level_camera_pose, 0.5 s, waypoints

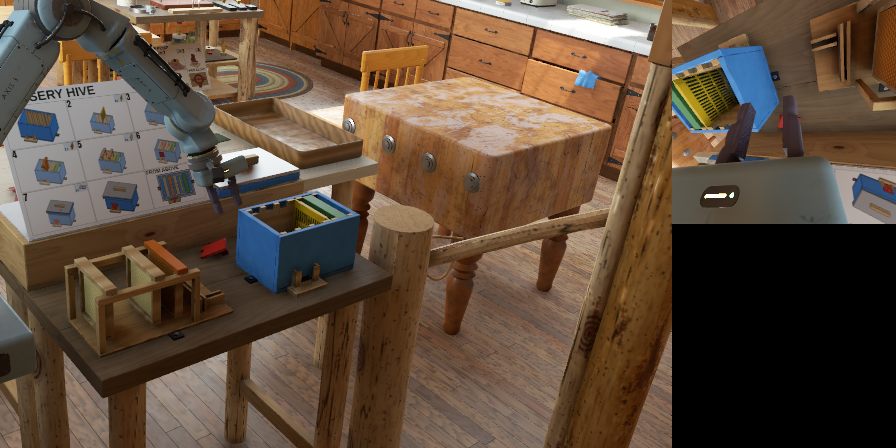R -170 651 1394, 36 93 -11, -77 23 -59, 34. Base. Camera 852, 4 43 90, 99 -10 0
R457663598536593489423523441034 B500500500

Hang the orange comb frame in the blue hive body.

R429666574531588464423501436034
